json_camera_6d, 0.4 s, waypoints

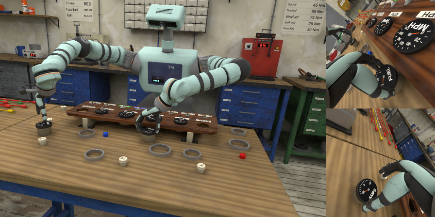R -471 25 848, -6 95 30, -61 -28 75, 75, tips 13 -5 104, 20 83 105, 5 83 105. L -57 85 855, -6 95 31, 96 13 -24, 52, tips 12 -8 104, 20 -73 105, 5 -72 105. Base. Camera 390, 6 -95 -30
{"right": {"position": [-0.471, 0.025, 0.848], "rotation": [-0.793, 0.136, -0.594, -0.606, -0.278, 0.745], "gripper": 0.075, "thumb": [0.013, -0.005, 0.104], "index": [0.020, 0.083, 0.105], "middle": [0.005, 0.083, 0.105]}, "left": {"position": [-0.057, 0.085, 0.855], "rotation": [0.265, -0.286, 0.921, 0.963, 0.134, -0.235], "gripper": 0.052, "thumb": [0.012, -0.008, 0.104], "index": [0.020, -0.073, 0.105], "middle": [0.005, -0.072, 0.105]}, "base": [0.000, 0.000, 0.000]}

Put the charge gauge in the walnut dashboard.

{"right": {"position": [-0.471, 0.025, 0.848], "rotation": [-0.792, 0.136, -0.595, -0.607, -0.277, 0.745], "gripper": 0.075, "thumb": [0.013, -0.005, 0.104], "index": [0.020, 0.082, 0.105], "middle": [0.005, 0.083, 0.105]}, "left": {"position": [-0.055, 0.057, 0.846], "rotation": [0.273, -0.277, 0.921, 0.960, 0.134, -0.244], "gripper": 0.037, "thumb": [0.015, -0.039, 0.097], "index": [0.019, -0.057, 0.104], "middle": [0.005, -0.055, 0.102]}, "base": [0.000, 0.000, -0.001]}
